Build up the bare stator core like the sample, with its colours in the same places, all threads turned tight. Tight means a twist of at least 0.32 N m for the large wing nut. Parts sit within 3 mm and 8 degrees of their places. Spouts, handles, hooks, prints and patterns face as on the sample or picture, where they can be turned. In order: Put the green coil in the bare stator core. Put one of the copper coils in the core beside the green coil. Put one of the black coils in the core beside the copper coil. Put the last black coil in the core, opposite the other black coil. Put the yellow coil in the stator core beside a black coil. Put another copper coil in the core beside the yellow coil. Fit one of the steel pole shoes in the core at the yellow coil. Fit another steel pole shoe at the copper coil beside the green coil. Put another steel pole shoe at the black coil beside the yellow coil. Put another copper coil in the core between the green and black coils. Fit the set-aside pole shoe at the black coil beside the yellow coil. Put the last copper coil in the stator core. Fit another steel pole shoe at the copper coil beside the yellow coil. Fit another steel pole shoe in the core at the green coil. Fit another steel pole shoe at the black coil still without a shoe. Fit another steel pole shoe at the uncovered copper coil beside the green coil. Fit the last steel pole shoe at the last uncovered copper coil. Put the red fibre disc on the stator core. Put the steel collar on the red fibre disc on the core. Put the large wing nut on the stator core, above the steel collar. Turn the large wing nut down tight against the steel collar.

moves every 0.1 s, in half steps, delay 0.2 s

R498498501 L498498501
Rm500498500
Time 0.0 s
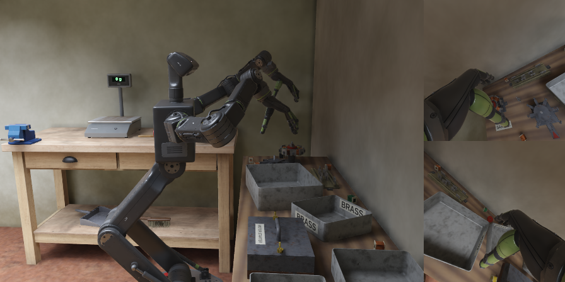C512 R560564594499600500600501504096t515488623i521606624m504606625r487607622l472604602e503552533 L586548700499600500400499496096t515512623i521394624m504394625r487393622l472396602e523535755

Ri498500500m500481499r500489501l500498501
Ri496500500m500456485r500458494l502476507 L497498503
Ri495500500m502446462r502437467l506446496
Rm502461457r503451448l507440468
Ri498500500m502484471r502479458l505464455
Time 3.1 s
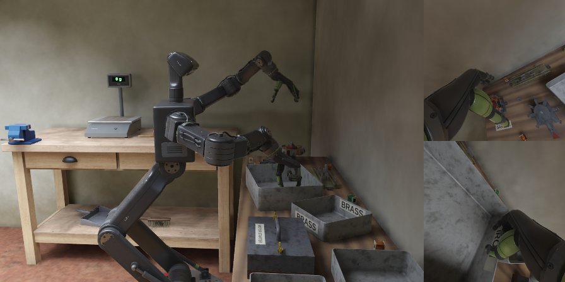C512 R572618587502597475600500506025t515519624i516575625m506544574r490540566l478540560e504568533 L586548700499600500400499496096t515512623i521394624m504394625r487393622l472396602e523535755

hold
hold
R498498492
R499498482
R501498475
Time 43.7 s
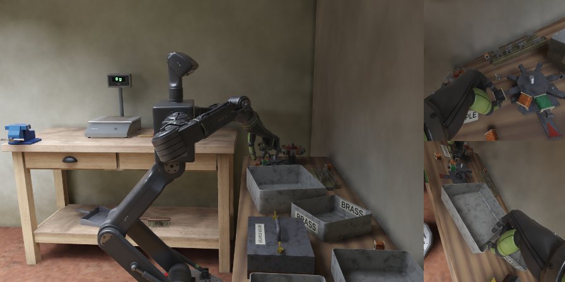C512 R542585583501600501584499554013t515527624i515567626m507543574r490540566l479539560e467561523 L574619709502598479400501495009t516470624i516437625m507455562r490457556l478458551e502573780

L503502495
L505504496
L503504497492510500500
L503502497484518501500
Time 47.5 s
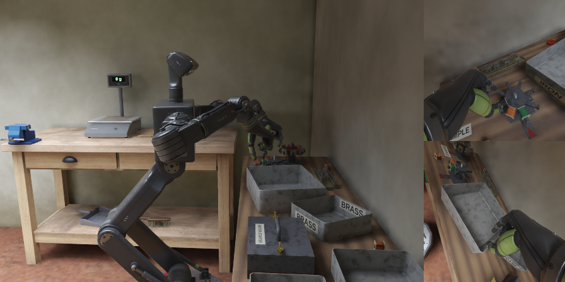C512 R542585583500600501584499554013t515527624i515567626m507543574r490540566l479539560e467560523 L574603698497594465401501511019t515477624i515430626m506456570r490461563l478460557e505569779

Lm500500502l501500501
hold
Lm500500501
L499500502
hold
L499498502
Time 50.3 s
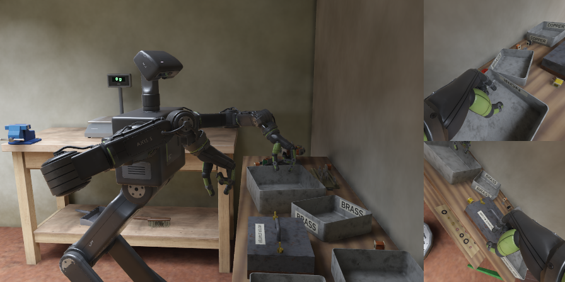C512 R504585491501600501596499529013t515527624i515567626m507543574r490540566l479539560e416560454 L566602593488594467408501538019t515477624i515430626m506456574r490460566l479460559e521569690

B505471482
B506461475
B507453470
B507447467
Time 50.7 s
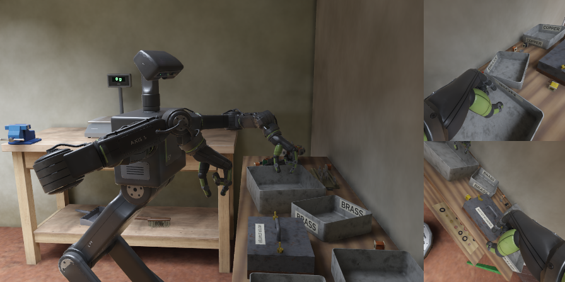C512 R501584484501600500597499526013t515527624i515567626m507543574r490540566l479539560e410560448 L567603584486593467409501541019t515477624i515430626m506456574r490460566l479460559e524569680

B508444465
B508442463
B508442463
B507444464
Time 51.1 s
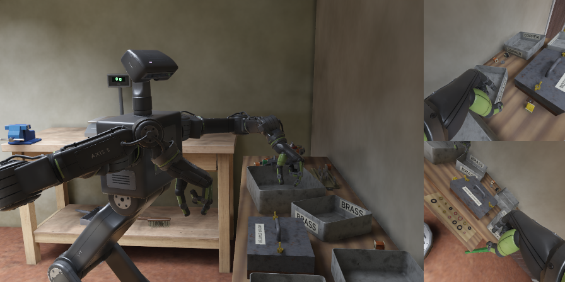C512 R488585454501600501599499516013t515527624i515567626m507543574r490540566l479539560e394560429 L563602547483594469413501550019t515477624i515430626m506456574r490460566l479460559e530569649

B507448467
B506454470
R500496506500500500500 L500498506500500500500 B506462475
B505471481
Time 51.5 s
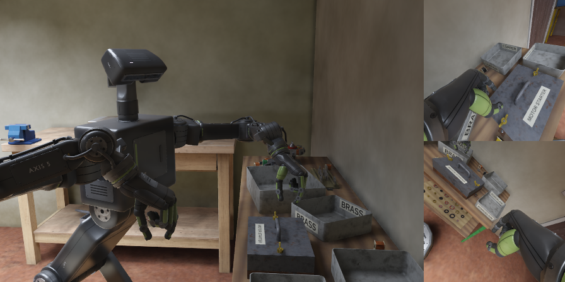C512 R470585424501600501600499505013t515527624i515567626m507543574r490540566l479539560e374560410 L554602509480594471419501559019t515477624i515430626m506456574r490460566l479460559e533569614

B503481488
B501491495
hold
hold
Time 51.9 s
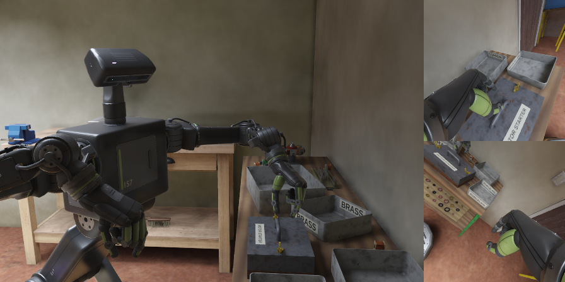C512 R458585409501600501600499499013t515527624i515567626m507543574r490540566l479539560e363560401 L548602488478594473423501564019t515477624i515430626m506456574r490460566l479460559e533569595

hold
hold
hold
hold
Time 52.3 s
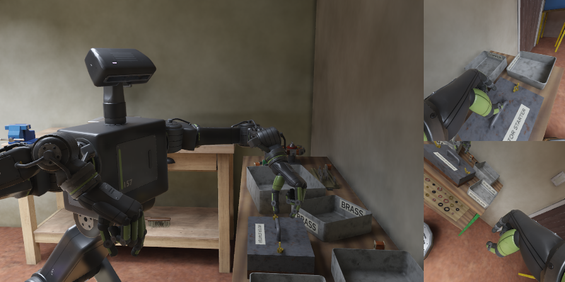C512 R458585410501600501600499499013t515527624i515567626m507543574r490540566l479539560e362560400 L548602489478594472423501564019t515477624i515430626m506456574r490460566l479460559e533569594

hold
hold
L509488502502496499500
L523478499503492497500
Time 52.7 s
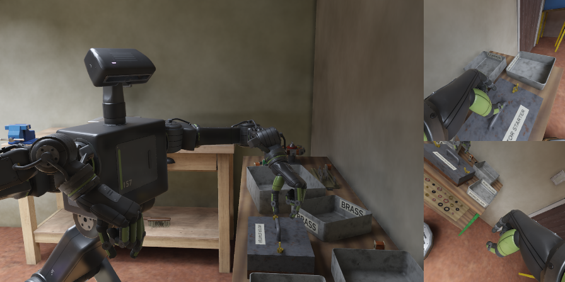C512 R458585409501600501600499499013t515527624i515567626m507543574r490540566l479539560e362560400 L548602488478594473423501564019t515477624i515430626m506456574r490460566l479460559e534569594

L553476495507486494500
L581484492512482492500
L597496490514478492500
L602508490514478492500
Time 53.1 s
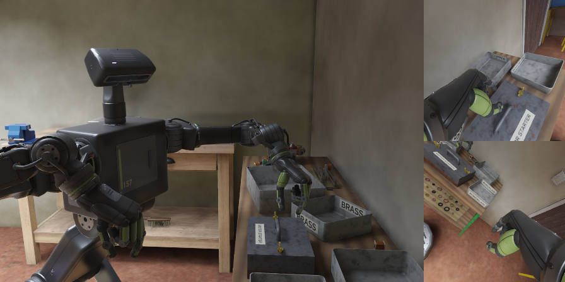C512 R458585409501600501600499499013t515527624i515567626m507543574r490540566l479539560e362560400 L552600488481594474421501561019t515477624i515430626m506456574r490460566l479460559e535567591

L602514490514478492500e515494445
L600518491514478492500e514490442
L600526491514478492500
L598534492513478494500
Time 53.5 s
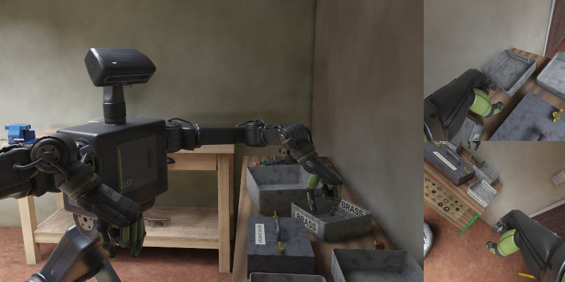C512 R458585409501600501600499499013t515527624i515567626m507543574r490540566l479539560e362560400 L576600485491598482411500546019t515477624i515430626m506456574r490460566l479460559e539566579

L593542491513478494500
L589552492513480494500
L577562493513482494500
L561570496511484495500
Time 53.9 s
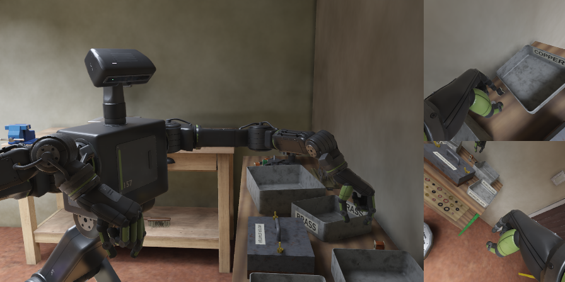C512 R458585409501600501600499499013t515527624i515567626m507543574r490540566l479539560e362561400 L598608483496600492405499531019t515477624i515430626m506456574r490460566l479460559e541566563

L535560498507490496500
L515542500
L504522501499498498500
hold
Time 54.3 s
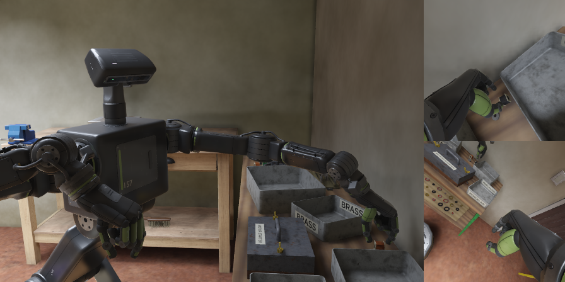C512 R458585409501600501600499499013t515527624i515567626m507543574r490540566l479539560e362561401 L611622482499600500402499520019t515477624i515430626m506456574r490460566l479460559e539571548

L499498502
hold
L499500502
L496510501500502500500
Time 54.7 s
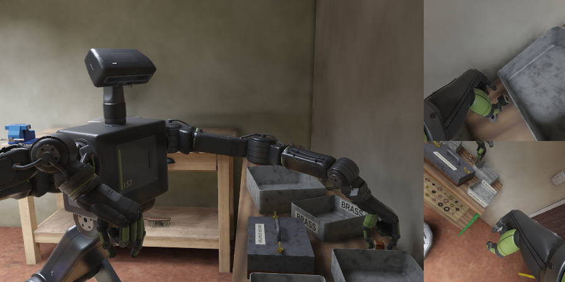C512 R458585409501600501600499499013t515527624i515567626m507543574r490540566l479539560e362561401 L612625482500600500402500519019t515477624i515430626m506456574r490460566l479460559e539572546

L494520500
L494530502502502499500e497510497
L496534501e496510493
L499528502500502500500
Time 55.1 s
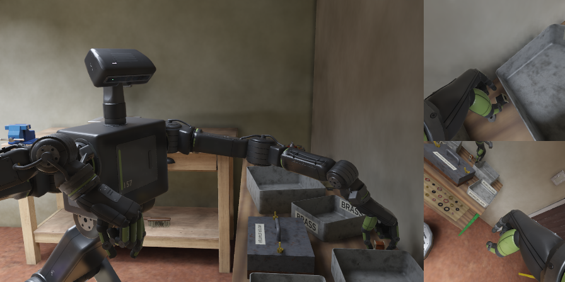C512 R458585409501600501600499499013t515527624i515567626m507543574r490540566l479539560e362561401 L611626481500600500402500520019t515477624i515430626m506456574r490460566l479460559e539573547

L499520502
L499508502
hold
L499498502
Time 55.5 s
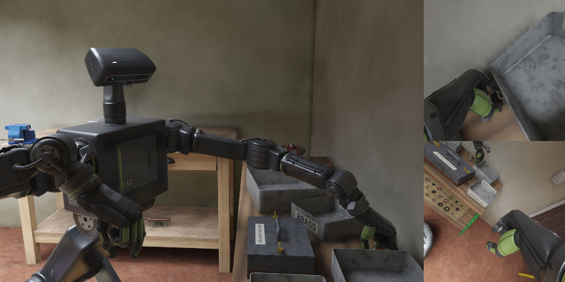C512 R458585409501600501600499499013t515527624i515567626m507543574r490540566l479539560e362560401 L611634481500600501402500521019t515477624i515430626m506456574r490460566l479460559e538576546

Lt500496500i500505500
hold
Li500506500
Lt499497500i500506500
Lt499497501i500506500
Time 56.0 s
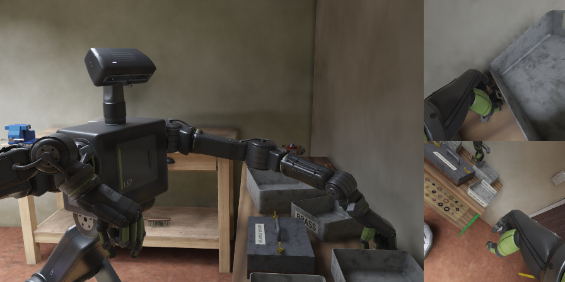C512 R458585409501600501600499499013t515527624i515567626m507543574r490540566l479539560e362560401 L611634481500600501402500521015t516474624i515433626m506456574r490460566l479460559e538576546

Lt500501500i500502499
Lt501492498i501509497m500500499r500500499
Lt502484495i503516494m500500497r500500497l500500497
Lt502478493i503520493
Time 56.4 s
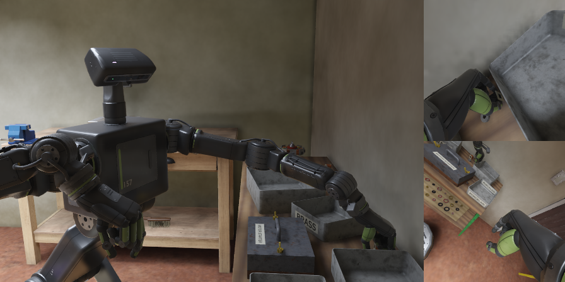C512 R458585409501600501600499499013t515527624i515567626m507543574r490540566l479539560e362560401 L611634481500600501402500521012t515474625i515437626m506456574r490460566l479460559e538576546

Li503519493m500500497r500500497
Lt502479493i503520492m500500497r500500497l501499498
Lm500500497l501499498
Lm500500497r500500497l500499498
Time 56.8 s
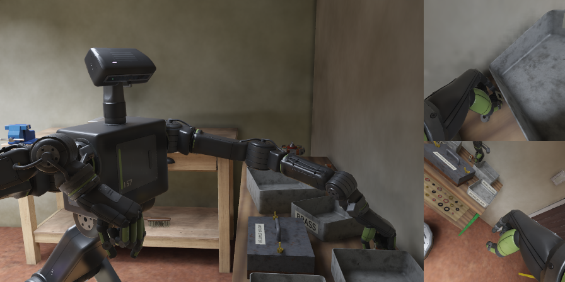C512 R458585409501600501600499499013t515527624i515567626m507543574r490540566l479539560e362560401 L611634481500600501402500521010t515472624i515439625m506456571r490460563l479460556e538576546

hold
Lm500500497r500499497l500500498
L499490502
L499476504m500500497l500499498
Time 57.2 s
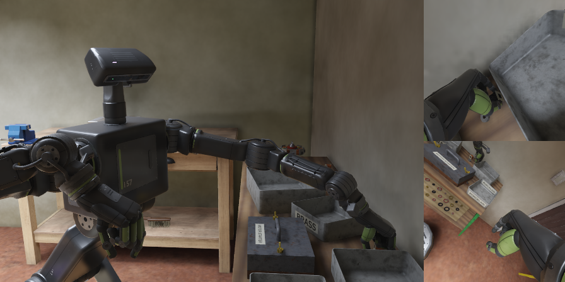C512 R458585409501600501600499499013t515527624i515567626m507543574r490540566l479539560e362560401 L611634481500600501402500521009t515472624i515439625m507456567r490460559l479459554e538576546

L497456518498498501500
L489438539m500499498r500499499
L484430565498496501500
L482436585498496501500e505470599
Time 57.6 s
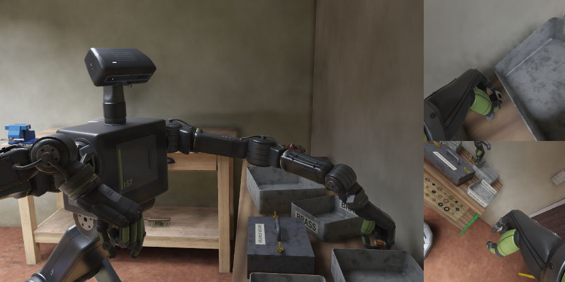C512 R458585409501600501600499499013t515527624i515567626m507543574r490540566l479539560e362560401 L610628483500600500402500520009t515471624i515439625m507455564r490459557l478458552e539574548

L479448596499496502500r499499499e499474601
L476458601499496502500e489480603
L475464604499496502500
L475466606499496502500
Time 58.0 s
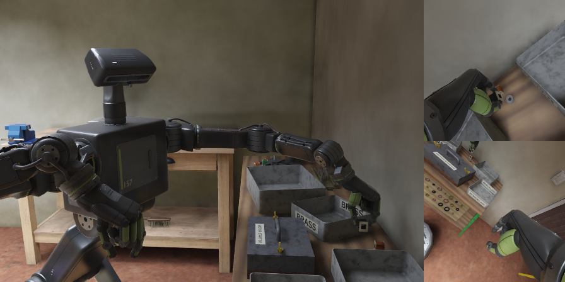C512 R458585409501600501600499499013t515527624i515567626m507543574r490540566l479539560e362560401 L606615502500600499402500517010t515471624i515439625m507455563r490458556l478458551e540568569

L475470606498496501500
L475472606496496501500
L476476607497496503500
L476478607499496502500
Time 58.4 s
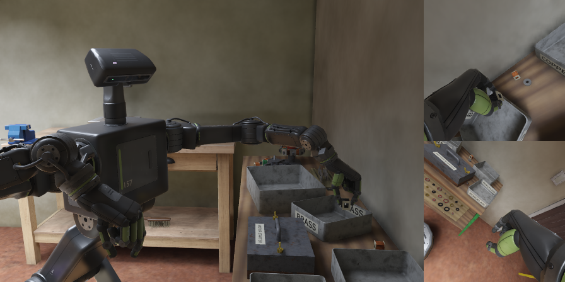C512 R458585409501600501600499499013t515527624i515567626m507543574r490540566l479539560e362561401 L601608524500600497401500514010t515471624i515439625m507455563r490458556l478458551e535565591

L475480606498496501500
L475480606498496501500
L475482606498496501500
L475484606498496501500
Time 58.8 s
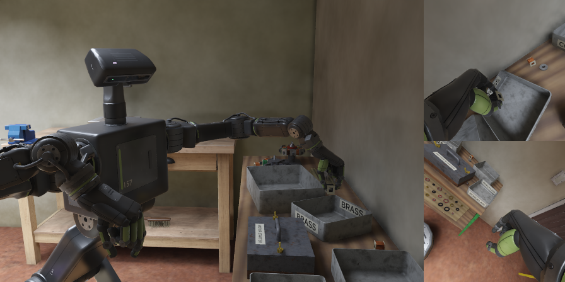C512 R458585410501600501600499499013t515527624i515567626m507543574r490540566l479539560e362561400 L596604548499600495401500511010t515471624i515439625m507455563r490458556l478458551e524564609

L476484607498496501500
L476486607498496501500
L475488606499496502500
L475490606499496502500
